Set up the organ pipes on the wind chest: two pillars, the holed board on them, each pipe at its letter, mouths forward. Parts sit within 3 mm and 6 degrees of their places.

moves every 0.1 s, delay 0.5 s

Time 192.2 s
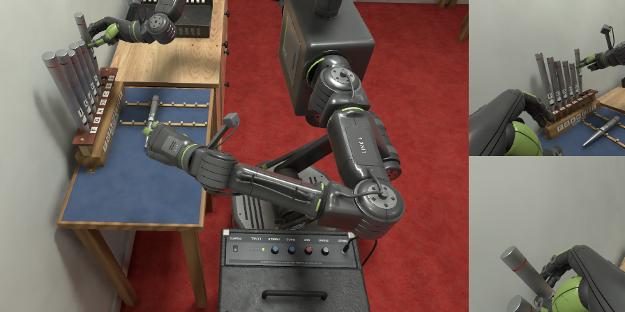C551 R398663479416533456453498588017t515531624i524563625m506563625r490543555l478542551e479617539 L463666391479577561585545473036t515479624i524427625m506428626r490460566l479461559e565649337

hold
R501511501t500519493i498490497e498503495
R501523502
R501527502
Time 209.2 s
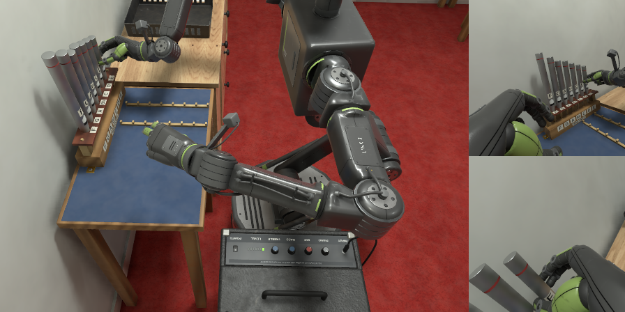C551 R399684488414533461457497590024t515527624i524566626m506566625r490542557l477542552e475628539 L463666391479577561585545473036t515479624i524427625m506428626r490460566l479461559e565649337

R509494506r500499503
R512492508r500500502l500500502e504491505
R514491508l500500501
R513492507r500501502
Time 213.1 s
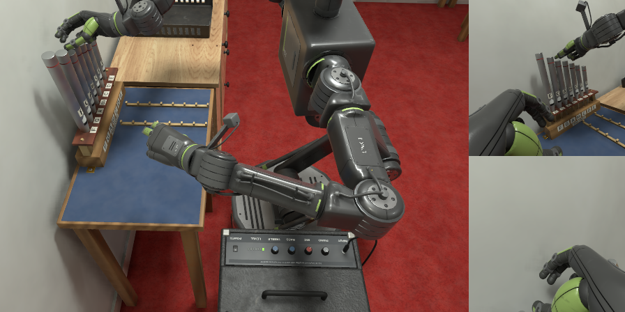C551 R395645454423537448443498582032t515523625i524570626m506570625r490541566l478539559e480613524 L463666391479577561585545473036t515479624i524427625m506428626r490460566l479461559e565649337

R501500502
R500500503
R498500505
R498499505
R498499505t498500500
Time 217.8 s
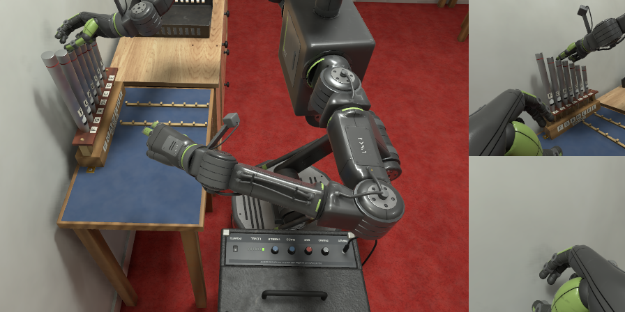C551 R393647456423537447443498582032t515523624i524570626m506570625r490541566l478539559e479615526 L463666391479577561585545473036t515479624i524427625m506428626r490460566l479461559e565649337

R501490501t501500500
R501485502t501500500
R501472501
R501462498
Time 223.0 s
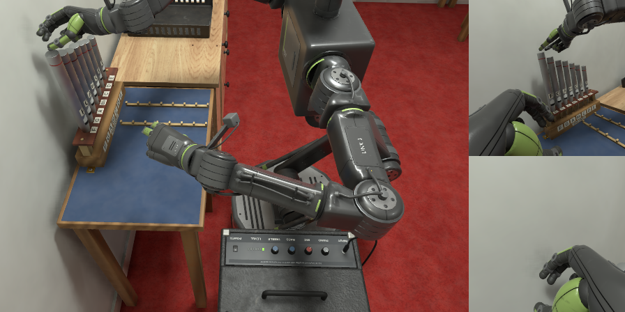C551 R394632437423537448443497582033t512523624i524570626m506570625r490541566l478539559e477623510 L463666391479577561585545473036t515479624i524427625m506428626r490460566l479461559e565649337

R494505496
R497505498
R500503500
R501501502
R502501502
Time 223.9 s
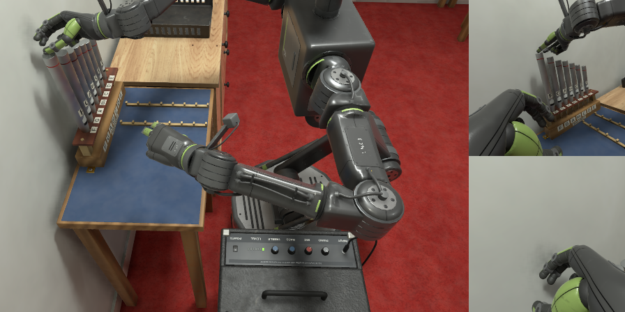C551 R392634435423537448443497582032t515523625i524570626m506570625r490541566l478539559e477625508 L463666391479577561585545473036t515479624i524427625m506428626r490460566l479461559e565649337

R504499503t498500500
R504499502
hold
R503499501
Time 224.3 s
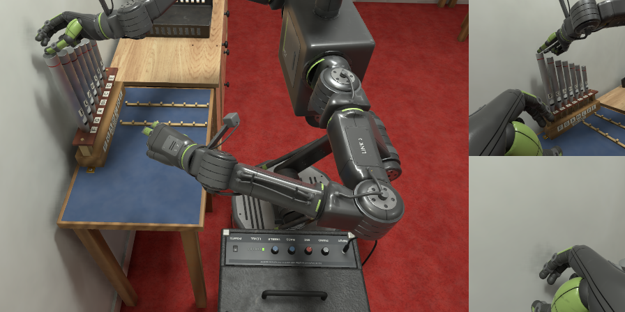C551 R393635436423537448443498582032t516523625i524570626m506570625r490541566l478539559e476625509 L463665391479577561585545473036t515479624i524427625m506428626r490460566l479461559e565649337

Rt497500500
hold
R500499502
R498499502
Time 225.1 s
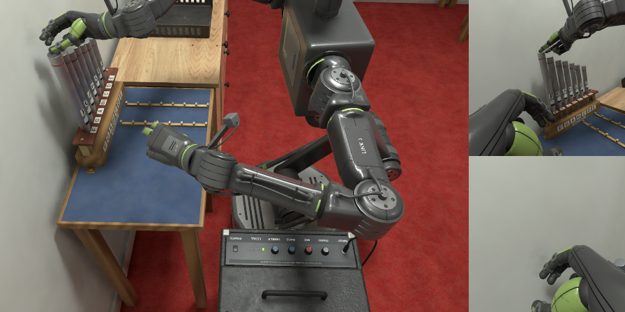C551 R394635436423537448443498582032t516524625i524570626m506570625r490541566l478539559e476625510 L463666391479577561585545473036t515479624i524427625m506428626r490460566l479461559e565649337

hold
hold
R501498502t497500501
hold
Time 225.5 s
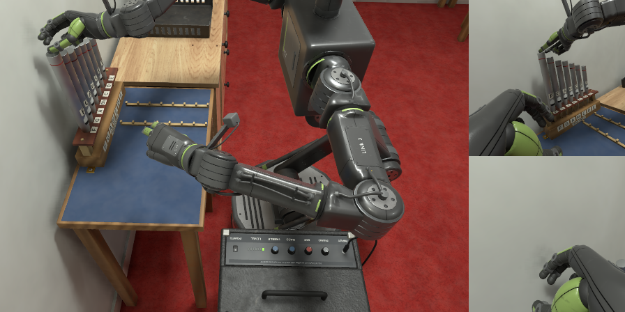C551 R393635437423537448443498582032t515523624i524570626m506570625r490541566l478539559e476625510 L463665391479577561585545473036t515479624i524427625m506428626r490460566l479461559e565649337

hold
R501498501
R501497502
R501496502
R501495502
R501493501t501500500
R501492501t502500500
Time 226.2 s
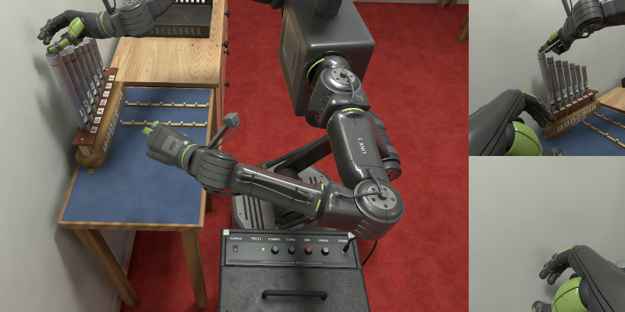C551 R393634437423537448443498582032t515523625i524570626m506570625r490541566l478539559e476625510 L463666391479577561585545473036t515479624i524427625m506428626r490460566l479461559e565649337

R502494501
hold
hold
hold
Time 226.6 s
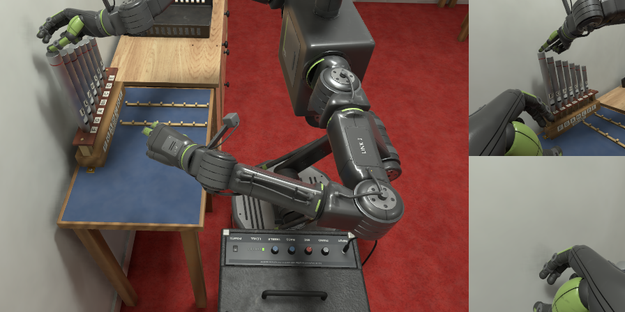C551 R393633437423537448443498582032t513523625i524570626m506570625r490541566l478539559e477624510 L463666391479577561585545473036t515479624i524427625m506428626r490460566l479461559e565649337

R512496502
R523495504
R526501515501501499500
R524510527501502498500
R521518535502502497500
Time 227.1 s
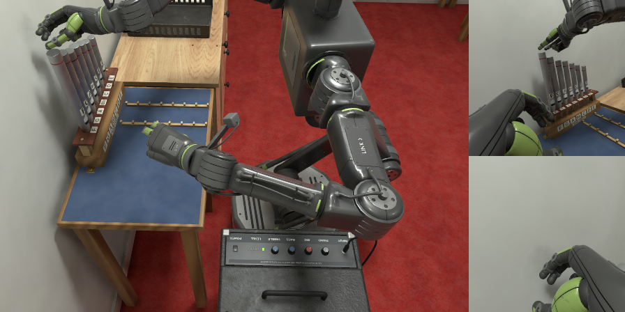C551 R393631437423537448443497582032t514523625i524570626m506570625r490541566l478539559e477623510 L463665391479577561585545473036t515479624i524427625m506428626r490460566l479461559e565649337

R519522539502502496500
R519524541502502496500
R519525541502502496500
R519524541502502496500
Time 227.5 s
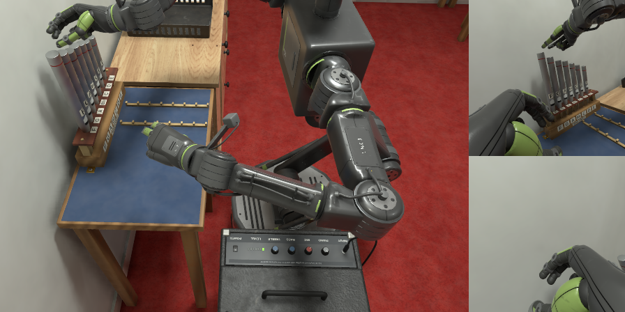C551 R402632441423538449444497583032t514523625i524570626m506570625r490541566l478539559e476621519 L463665391479577561585545473036t515479624i524427625m506428626r490460566l479461559e565649337

R519524541503502496500
R519524541503502496500
R518524541502502496500
R518524540502502496500
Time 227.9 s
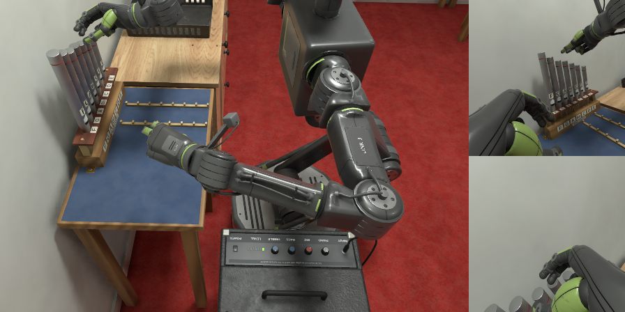C551 R411642457424543452446498584032t514523625i524570626m506570625r490541566l478539559e476623535 L463665392479577561585545473036t515479624i524427625m506428626r490460566l479461559e565649337

R519524540503502496500
R519523539502502497500
R517521537502502497500
R514517530502502497500
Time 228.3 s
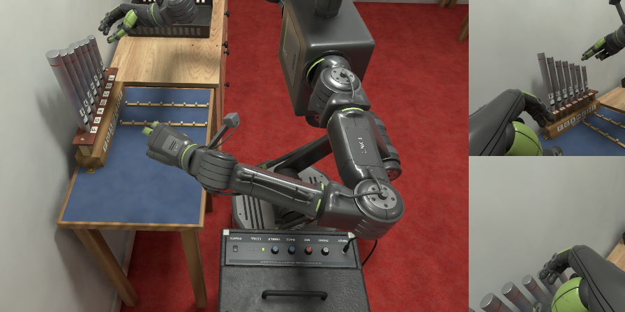C551 R418652473425548455448498585032t514523625i524570626m506570625r490541566l478539559e478625547 L463665391479577561585545473036t515479624i524427625m506428626r490460566l479461559e565649337

R510511520
R505505510
hold
hold
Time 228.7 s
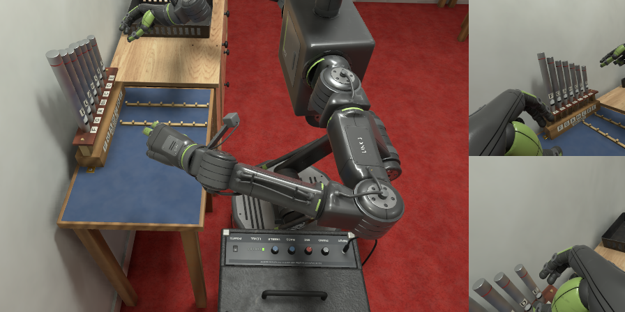C551 R426662490426554459450498587032t514523625i524570626m506570625r490541566l478539559e483630562 L463665391479577561585545473036t515479624i524427625m506428626r490460566l479461559e565649337

hold
R501499501
hold
hold
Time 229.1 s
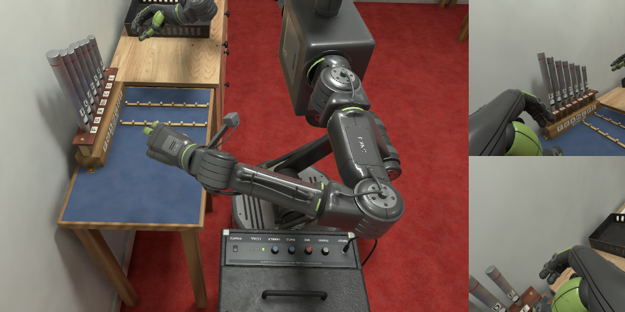C551 R430668500427556461451498587032t514523625i524570626m506570625r490541566l478539559e487633570 L463665392479577561585545473036t515479624i524427625m506428626r490460566l479461559e565649337

hold
hold
hold
hold
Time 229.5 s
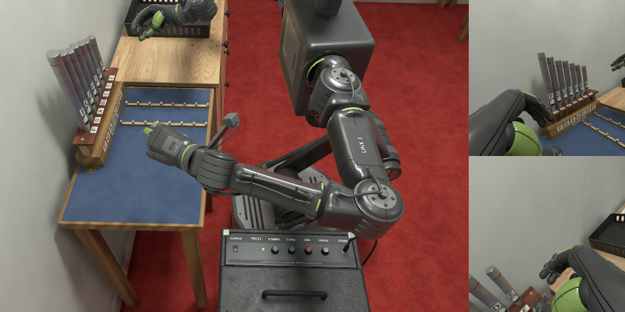C551 R430668499427556461451498587032t514523625i524570626m506570625r490541566l478539559e487633570 L463666391479577561585545473036t515479624i524427625m506428626r490460566l479461559e565649337

hold
hold
hold
hold
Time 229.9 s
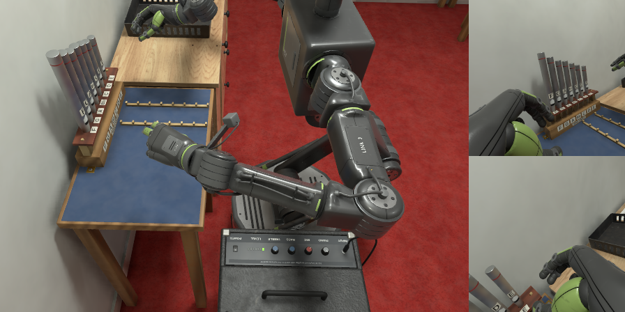C551 R430668499427556461451498587032t514523625i524570626m506570625r490541566l478539559e487633570 L463666392479577561585545473036t515479624i524427625m506428626r490460566l479461559e565649337

hold
hold
hold
hold
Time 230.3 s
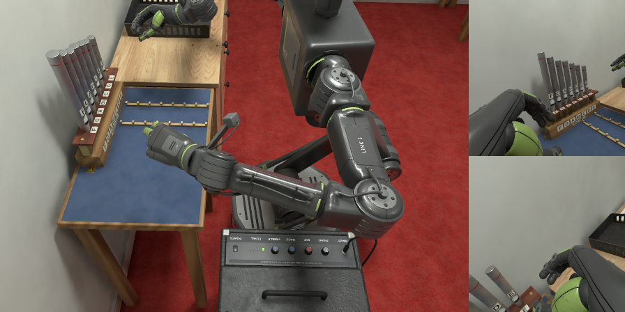C551 R430668499427556461451498587032t514523625i524570626m506570625r490541566l478539559e487633570 L463666391479577561585545473036t515479624i524427625m506428626r490460566l479461559e565649337

done
